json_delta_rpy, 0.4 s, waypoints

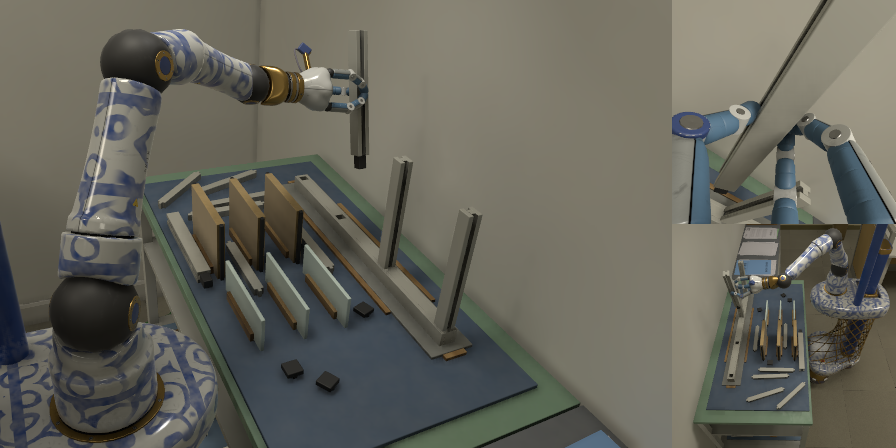R 659 363 401, 99 2 -15, 6 -96 29, 15, tips 0 -32 146, 4 5 146, -6 5 147. Base. Camera 6 -690 818, 44 74 -51, 88 -46 9

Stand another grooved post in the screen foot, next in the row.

{"arm": {"position": {"x": 22.5, "y": 52.9, "z": -146.3}, "rotation": {"roll": 15.9, "pitch": 2.0, "yaw": -5.8}, "grip": 0.20, "thumb": {"thumb_x": 0.0, "thumb_y": 32.6, "thumb_z": -15.3}, "index": {"index_x": -32.5, "index_y": -22.2, "index_z": -35.9}, "middle": {"middle_x": 34.9, "middle_y": -21.6, "middle_z": -37.0}}, "base": {"forward": -0.2, "left": -0.2, "turn_left": 0.0}}
